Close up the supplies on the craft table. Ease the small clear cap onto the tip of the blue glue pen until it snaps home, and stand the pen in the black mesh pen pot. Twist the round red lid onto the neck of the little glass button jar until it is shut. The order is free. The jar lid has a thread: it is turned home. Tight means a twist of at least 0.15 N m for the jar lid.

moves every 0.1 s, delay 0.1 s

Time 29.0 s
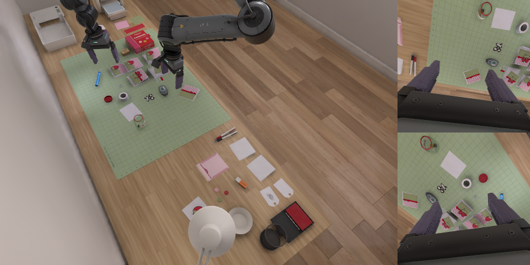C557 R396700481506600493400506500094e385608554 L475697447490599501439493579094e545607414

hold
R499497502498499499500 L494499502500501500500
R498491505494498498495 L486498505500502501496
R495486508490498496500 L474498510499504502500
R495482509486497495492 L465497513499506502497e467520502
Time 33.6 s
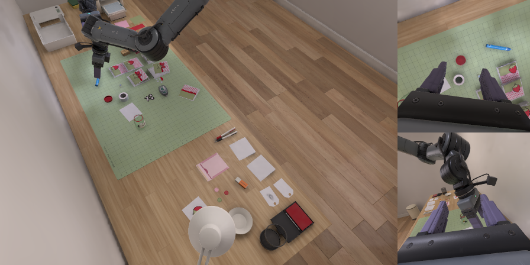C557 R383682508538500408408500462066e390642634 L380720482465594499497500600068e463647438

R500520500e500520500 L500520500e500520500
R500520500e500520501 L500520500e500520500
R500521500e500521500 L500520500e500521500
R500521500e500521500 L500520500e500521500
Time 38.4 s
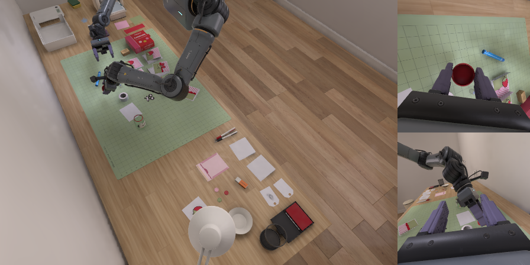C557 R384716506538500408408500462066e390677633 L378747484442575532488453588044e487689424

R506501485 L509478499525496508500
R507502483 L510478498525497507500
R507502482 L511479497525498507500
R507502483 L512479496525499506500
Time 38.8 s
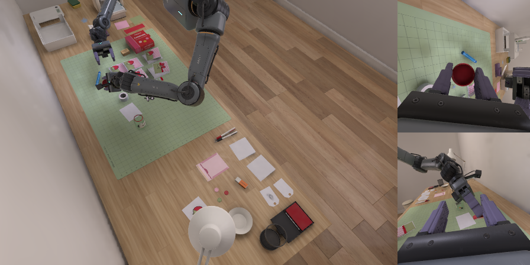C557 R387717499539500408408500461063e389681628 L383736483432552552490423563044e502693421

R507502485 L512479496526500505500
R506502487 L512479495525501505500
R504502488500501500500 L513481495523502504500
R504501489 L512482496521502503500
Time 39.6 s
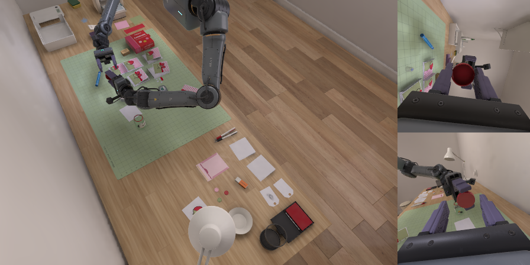C557 R391718488538500407407500462063e388685621 L393720479432504573500400506044e516697423

L503495499504501501500
hold
hold
hold
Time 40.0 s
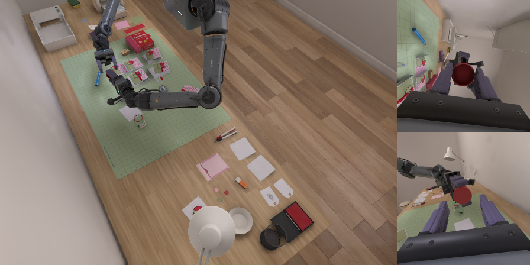C557 R392719487538500407407500462063e388686621 L394718478433500574501400501044e517697423

hold
B501504500
B502516500
B504532500
B505545501
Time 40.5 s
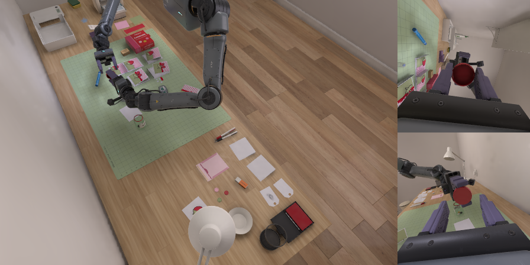C557 R393719484538500407407500462063e391685615 L395718475433499574502400501044e520697417

B506550501
B506547500
B505538500
B503524500
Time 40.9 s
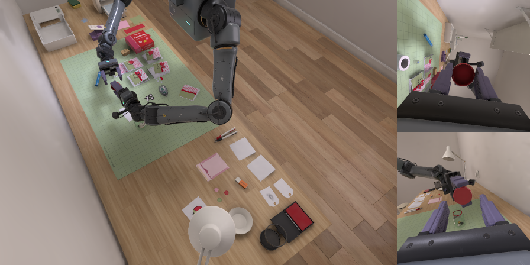C557 R403719463538500407407500462063e400686596 L406718454432500574501400501044e529697398

hold
hold
hold
hold
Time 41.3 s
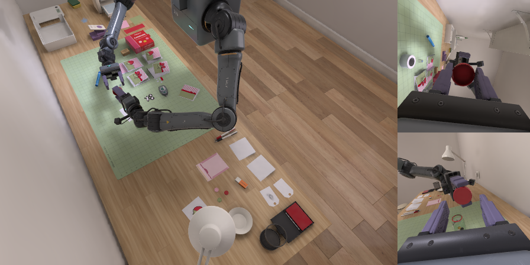C557 R404719461538500407407500462063e401686594 L407718451433500574501400501044e529697397

hold
hold
hold
hold
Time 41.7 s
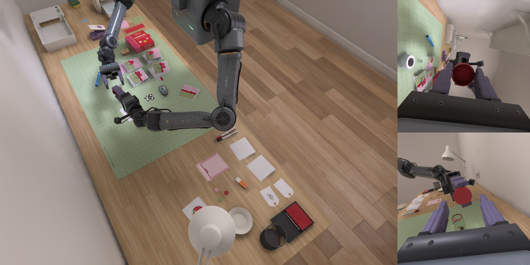C557 R404719461538500407407500462063e401686594 L407718451432500574501400501044e530697397

hold
R503500493500500500495
R507500486500500501493
R509499483
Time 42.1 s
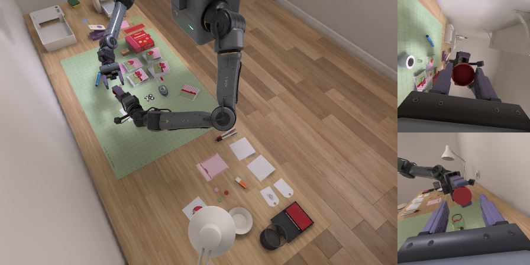C557 R405719458538500407407499462063e401687591 L407718451432500574501400501044e530697397

R508499483
R507500487
R505500491
R502500495
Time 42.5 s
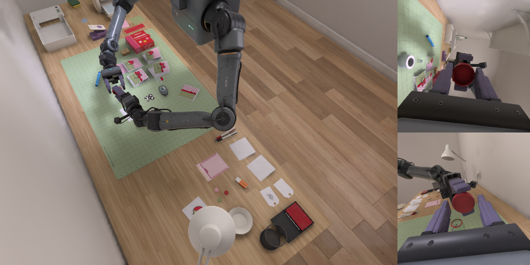C557 R409718452538500408408499462056e400689587 L407718451432500574501400501044e530697397

R501500498
hold
hold
R500500500499500500474
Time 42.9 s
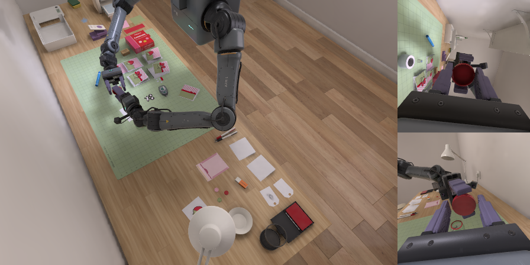C557 R409718451538500407407499462056e400689587 L407718451432500574501400501044e530697397

hold
hold
hold
hold
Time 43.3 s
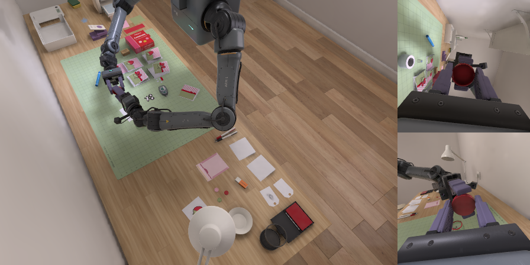C557 R409718451538499407407498462044e401689586 L407718451433500574501400501044e530697397

hold
hold
hold
L500500500500500500516
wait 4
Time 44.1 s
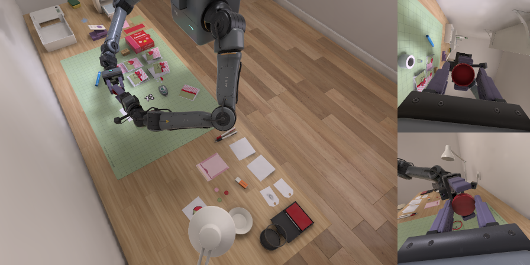C557 R409718451538499407407498462044e401689586 L407718451433500574501400501060e530697397

hold
L503500497
L509500490
R501501498502500502500 L515501484497499502505
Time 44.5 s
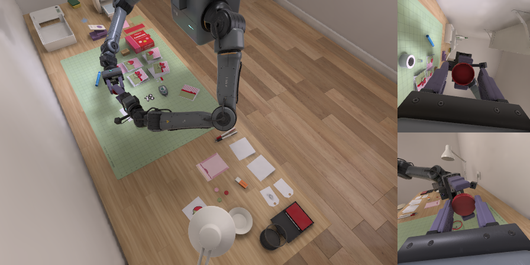C557 R409718451538499407407498462044e401689586 L409718449433500574501400501060e531696396

R504502496504500504500 L521503480492496505500
R506503494508500507500 L523505480488494509508
R509505492512499510500 L524507483484493511500
R510506491515499513500 L523509487481492512503
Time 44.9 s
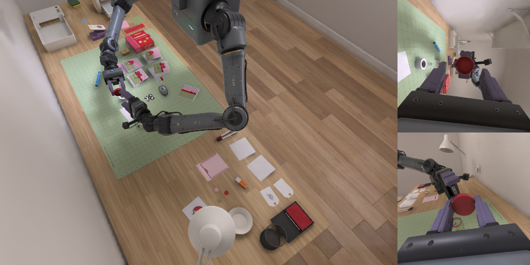C557 R412720448538514408408493461044e397686585 L419721441426504568513403520068e544691393

R511507490517498515500 L523511490480492512500
R512507491519497516500 L523512493480493511500
R511508492520497516500 L521512495480493510500
R509508492520496516500 L520512495479493510505
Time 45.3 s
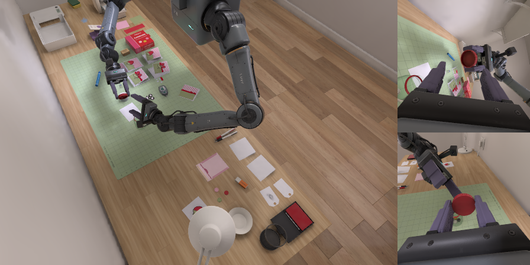C557 R417723444533547419413483454044e391678576 L429726437418510556524417551071e556685392

R509509493520495515500 L520512496478494509500
R509509494520495515500 L521512496478494508500
R509508494520494515500 L521513495478494508500
R509508495521493514500 L521513495478494507500
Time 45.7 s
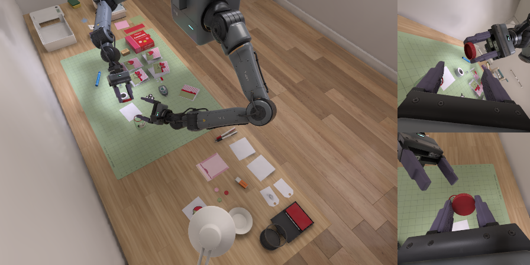C557 R421727442525576440421479442044e386669556 L438731435411516544528443578076e564680392

R508508495521493513500 L521513495477495506500
R508509495521493513500 L520516496477495505500
R509509496521493513500 L517520497477496505500
R509509497520493511500e522473439 L510524498479496504500
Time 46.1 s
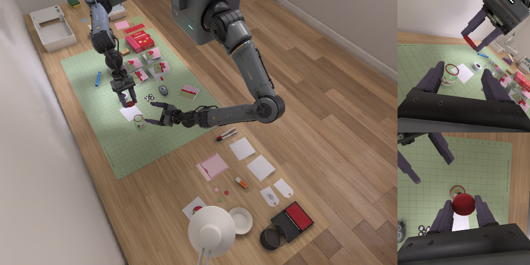C557 R424731439512594470432486428044e390658529 L447739433407521530525477594076e570678393

R509508496519493509500e526468444 L501525499481496503500
R507507497516494508500e528468450 L494524501485498502500
R506507497513495506500e527476462 L490521502491499500500
R506506496509497504500e524484470 L489517502
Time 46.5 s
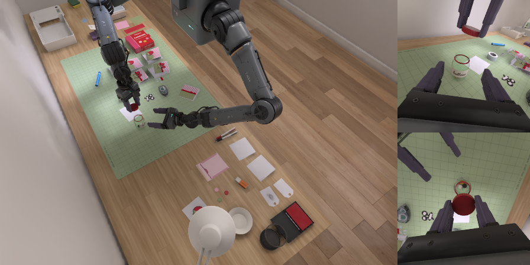C557 R427735438502600495440497420044e401646507 L445749433405524521522500598076e568686398

R506505496506498503500e519491480 L490513502
R504504496e511497488 L494508502500500500500
L498503501
hold
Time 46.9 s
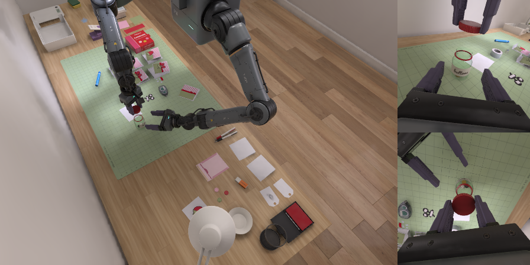C557 R429736437499600500442500419044e407643501 L442753434405524521522500598076e565690400

hold
L500500500
R500502500 L497503500
R500505500e501499498 L490508501
R500508499e503499497 L482511502
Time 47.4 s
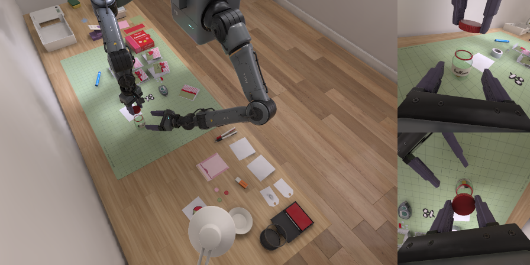C557 R429737437500600500442500419044e407643501 L441754434405524521522500598076e564692401

R499509499 L476513503
R499510499 L474512504500500500493
R500510499 L476509505
R500508499 L482506504500499500490
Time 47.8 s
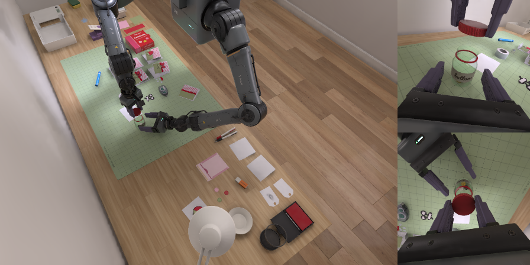C557 R429741436500600500442500419044e408645500 L430759435405524521522500598076e556699405

R500507499500500499500 L488504502
R500507499 L492502502
R500505499 L496501501
R500503500 L499501500
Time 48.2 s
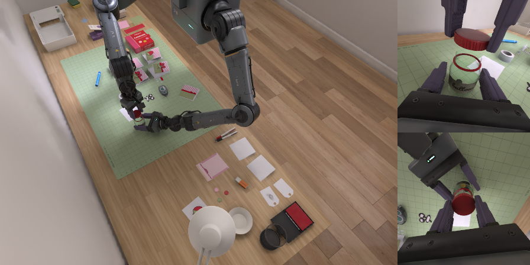C557 R428744436500600500442501419044e409647500 L425761437405524520521500598066e553702406

hold
hold
L500500500500500500470
hold
hold
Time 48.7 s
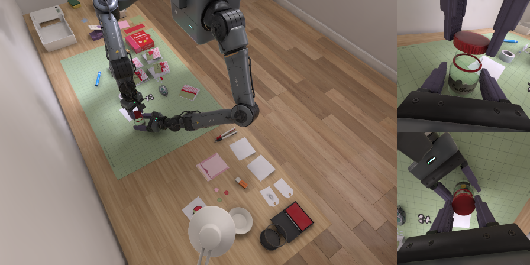C557 R429745436500600500442501419044e409647500 L425761437405524520521500598066e552702406

hold
hold
hold
hold
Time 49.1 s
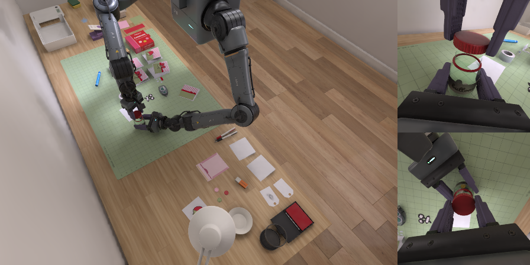C557 R428745436500600500442501419044e409647500 L425761437405524520521500598053e552702406

hold
R500502500
R500506501
R500508501
R500508501
R500508500
